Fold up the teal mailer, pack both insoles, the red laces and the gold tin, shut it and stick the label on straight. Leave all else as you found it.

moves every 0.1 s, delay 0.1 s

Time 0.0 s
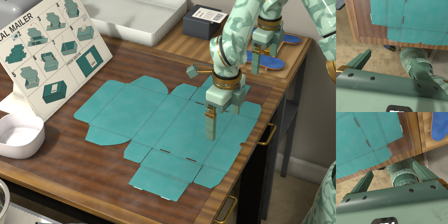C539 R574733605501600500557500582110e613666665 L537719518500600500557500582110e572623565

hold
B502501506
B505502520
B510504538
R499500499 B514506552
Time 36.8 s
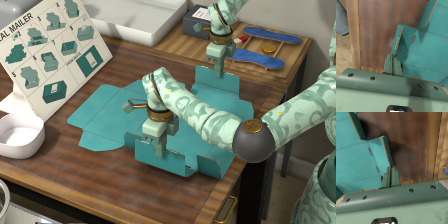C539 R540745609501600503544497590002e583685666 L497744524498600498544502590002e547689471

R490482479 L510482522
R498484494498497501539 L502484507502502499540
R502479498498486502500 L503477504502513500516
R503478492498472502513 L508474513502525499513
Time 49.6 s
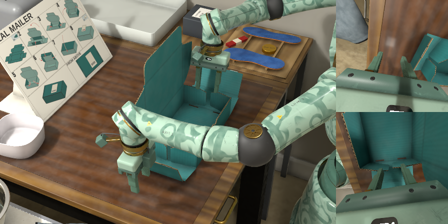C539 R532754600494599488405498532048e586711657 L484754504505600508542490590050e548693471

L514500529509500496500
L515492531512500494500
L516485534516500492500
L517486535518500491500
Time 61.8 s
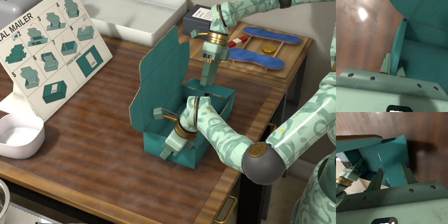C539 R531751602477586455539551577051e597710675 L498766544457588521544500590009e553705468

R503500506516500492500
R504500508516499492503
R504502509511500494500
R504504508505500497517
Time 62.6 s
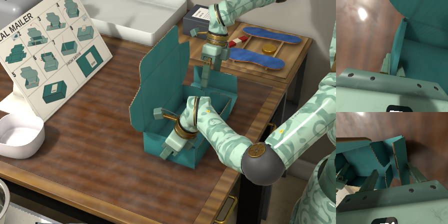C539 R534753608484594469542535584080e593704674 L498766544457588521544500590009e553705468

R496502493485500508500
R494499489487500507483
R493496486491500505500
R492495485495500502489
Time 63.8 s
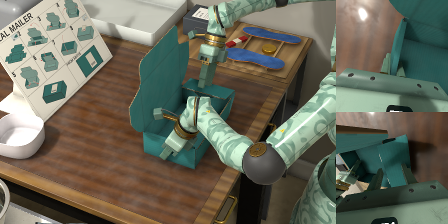C539 R530751601479590461541545580051e593707672 L498766543457588521543500590009e553705468

R497511492498499501494
R499509497503499498500
R501507501509499494491
R502508503513499492500
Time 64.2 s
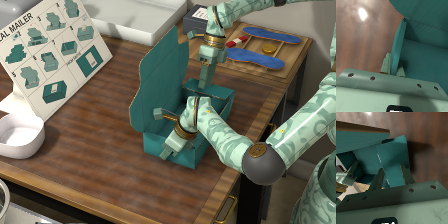C539 R530752601483592466542538582037e591706671 L498766543457588521543500590009e553705468

R501507503514500492500
R503505505514500493500
R504503508512500494518
R506505511
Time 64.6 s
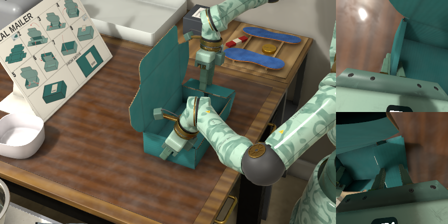C539 R531753603493599485545517588037e584699664 L498766543457588521543500590009e553705468

R506506512500500500527e509507510
R506508512494499504500
R504509509490500506509
R503510506487500506500
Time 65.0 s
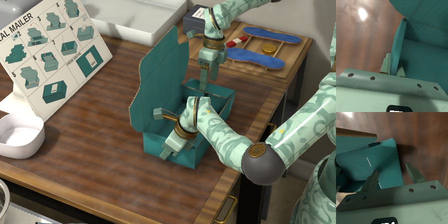C539 R533754608490598481544521587085e587700668 L498766543457588521544500590009e553704468

R501510502485500507500
R499509499484500508500
R498508498485500508500
R499505498491500505500
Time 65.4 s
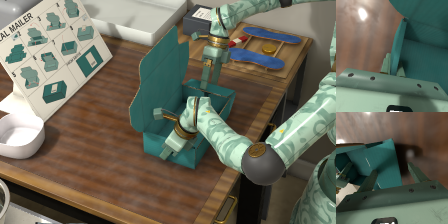C539 R533757608480589460540545580085e598710676 L498766543457588521544500590009e553704468

R499503499
hold
hold
R499499497501500500491
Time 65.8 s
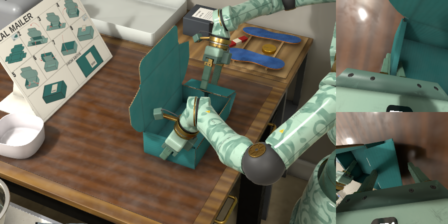C539 R533758608477586455539551577085e602713678 L498766543457588521544500590009e553704468

R498497494500500500477
R497496493499500500500
R497497493497500501491
R496495493493500503500
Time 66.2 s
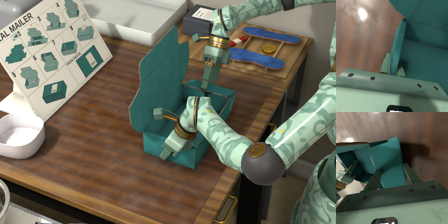C539 R532756606476586454539552576054e601713677 L498766543457588521544500590009e553704468

R495495493491500505500
R495495493492500504500
R495495491495500503500
R495495490500500500500
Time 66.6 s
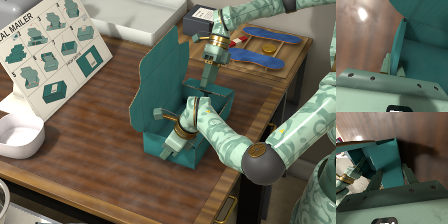C539 R531754603472579445536562570054e603716677 L498766543457588521544500590009e553704468

R495497489504500498494
R495499490509500495500
R496501493512500493500
R497502496509500495500
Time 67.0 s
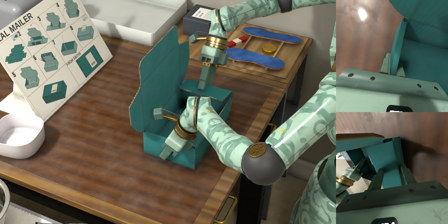C539 R529753599476584452538554575048e598713674 L498766543457588521544500590009e553704468

hold
R499501500
hold
R499501499501500499497
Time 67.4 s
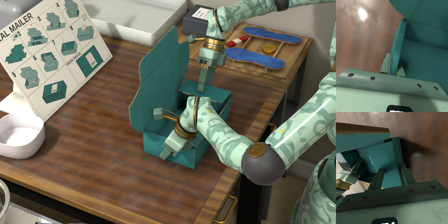C539 R529753598478587456539549578048e594710671 L498766543457588521544500590009e553704468

R498503497507500496500
R498505494513500493500
R497508493517500492500
R498511494518500492496
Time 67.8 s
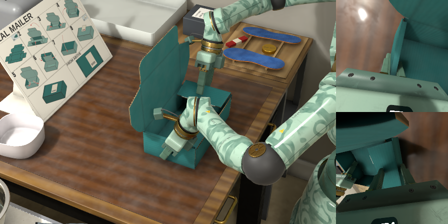C539 R528755597484593468542536583045e589707667 L498766543457588521544500590009e553704468

R498511498515501495500
R498510500512501498497
R498510502511501501500
R498509502511501502492
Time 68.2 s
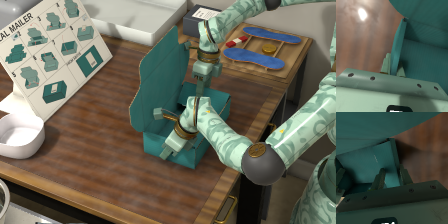C539 R527758596489599487544516588039e582702657 L498766543457588521544500590009e553704468

R498510504513501505500
R497509505515501508495
R496509506515501512500
R495509506513501515497
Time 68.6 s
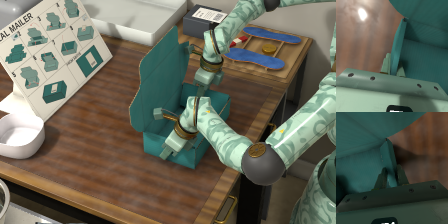C539 R527761597480598506545503589027e580700652 L498766543457588521544500590009e553704468

R495511506511500516500
R494512506510500515490
R496510506507500512500
R498510505503500507490
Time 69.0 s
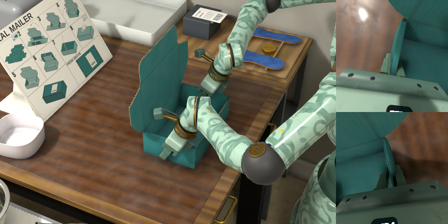C539 R525764599459589521545500589019e580701651 L498766543457588521543500590009e553704468

R499512506
R499515505
R499517504501501500500
R500517503
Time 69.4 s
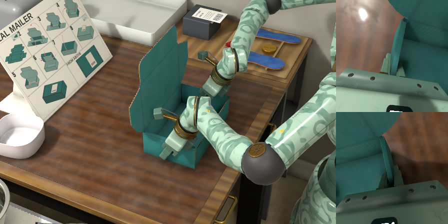C539 R525766600455587522544501590011e580703651 L498766543457588521543500590009e553704468

R500516502
R500517502500500499505
R500514502
R499510503
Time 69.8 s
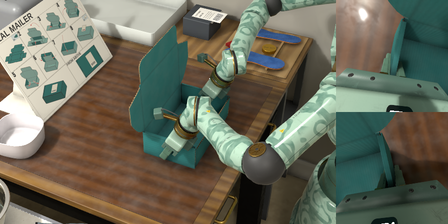C539 R525768600457588521545500589015e581704651 L498766543457588521543500590009e553704468

hold
R498509503502500502491
R498510503
R499512503
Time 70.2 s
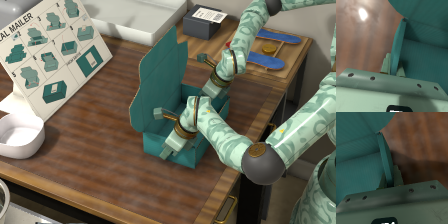C539 R525768600457588521545500590010e581704651 L498766543457588521543500590009e553704468

R499514503
R498517503501501502497
R498517503501501502497
R498517503502501502510
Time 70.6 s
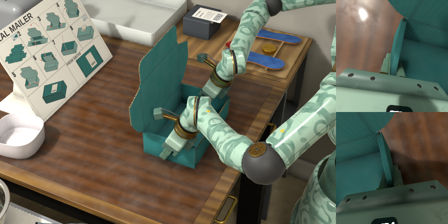C539 R525768600457588521545501589010e581704651 L498766543457588521543500590009e553704468

hold
hold
hold
R498515503502500503500
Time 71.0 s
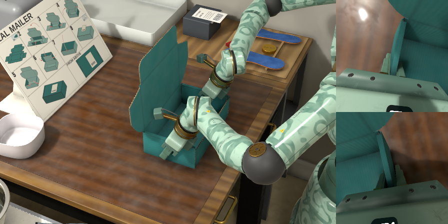C539 R526769600458588521545500589019e581704651 L498766543457588521543500590009e553705468

R498515503502500503492
hold
hold
hold
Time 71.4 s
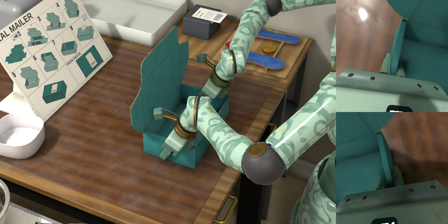C539 R526769600458589520544501590012e581704651 L498766543457588521543500590009e553704468

hold
R498507504503501504522 L499505500
R499496503502501502525 L499504500
R503477500499501497500 L499503500
R509457497495500491504 L499502500
R516449495493500486500 L499500500
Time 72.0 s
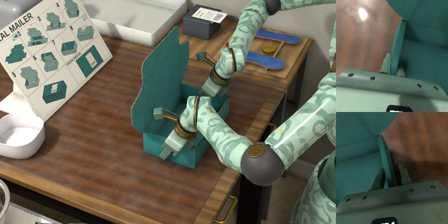C539 R526765600460590520545500589037e580702652 L498766543457588521543500590009e553704468

R521452497493500484510 L501500502
R533465503494500487500 L515500512
R546480509495499491510 L530500522
R553490515497499494500 L539501528e496509510
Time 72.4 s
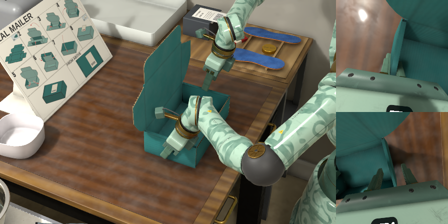C539 R535746600478597511545500589051e580690658 L500766545456587522543500590009e553705468

R554494516497499495509 L540501529
R554495515498500495500 L539501528500501501500
R551495514498500495500 L539501528
R534497510 L539501528
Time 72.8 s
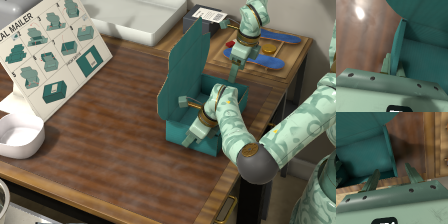C539 R559743607485599507544501590070e588684674 L518766558456587522544500590009e551711476

R514499504 L540502529
L539502529
L537502526500501501500
L525501517
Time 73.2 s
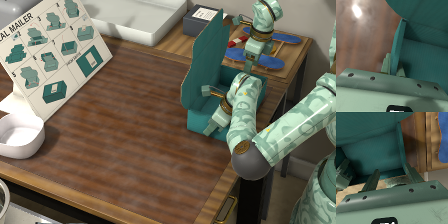C539 R565742609487599506544500590070e589684675 L534766570456587522544500590009e549719487

L510501507501500501525
hold
hold
hold
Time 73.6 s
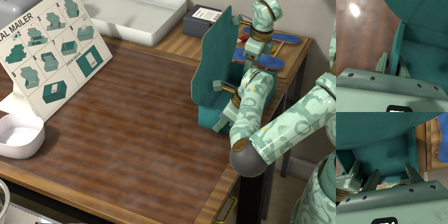C539 R565742609487599506544500590070e589684675 L538766573456587523544499590035e550720489

L500500499499500499500
L501488498496500493500e490487505
L502473498493500487504e482475510
L504464498492500484500
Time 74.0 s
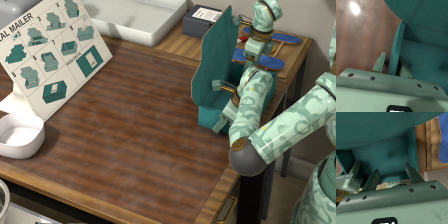C539 R565742609487599506544500590070e589684675 L538764573459589521544499590034e548718490

L505463498491500483500
L505463498491500482500
L504464498492500483500
L503476499495500489500
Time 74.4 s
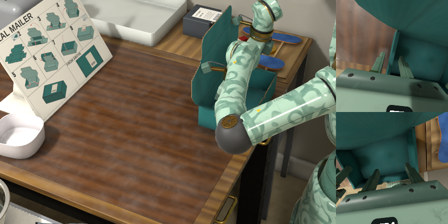C539 R565742609487599506544500590070e589684675 L540750572481598510544499590038e540705495

hold
L501498499499500498500
hold
hold
